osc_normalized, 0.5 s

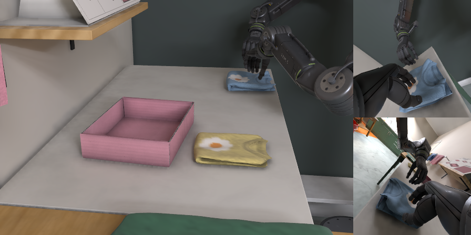R 517 -167 67, 4 28 -96, 1 96 28, 30, tips 13 18 104, 18 61 105, 3 61 105, -10 61 102, -23 63 92. L 486 -33 65, 15 -22 -96, -46 84 -27, 31, tips 13 -18 105, 18 -61 106, 3 -61 106, -11 -62 102, -23 -64 92. Base. Camera 342 1315 429, 28 -89 -37, -95 -30 -1

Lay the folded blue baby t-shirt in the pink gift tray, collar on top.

[0.015, 0.010, -0.002, -0.004, 0.023, 0.000, 0.25, 0.000, 0.000, 0.000, 0.000, 0.000, 0.000, 0.000, 0.000, 0.000, 0.000, 0.000, 0.000, 0.000, 0.000, 0.000, 0.021, 0.003, -0.008, -0.005, 0.007, -0.013, 0.24, 0.000, 0.000, 0.000, 0.000, 0.000, 0.000, 0.000, 0.000, 0.000, 0.000, 0.000, 0.000, 0.000, 0.000, 0.000, 0.000, 0.000, 0.000]
